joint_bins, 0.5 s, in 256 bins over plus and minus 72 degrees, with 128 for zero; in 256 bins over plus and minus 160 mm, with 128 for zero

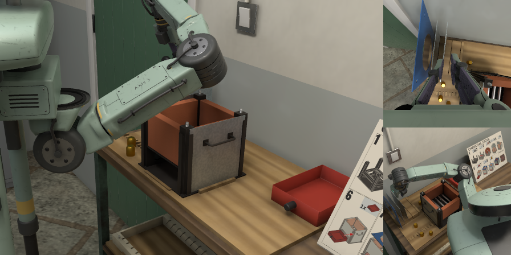R joints 6 118 -66 101 -83 101 67, 575 378 248, 40 17 -90, 52 -85 7, 16. Torso joints 605. Base. Camera 307 -939 600, 20 90 -39, 98 -21 4

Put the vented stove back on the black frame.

125 128 123 127 125 125 139 34 128 128 128 128
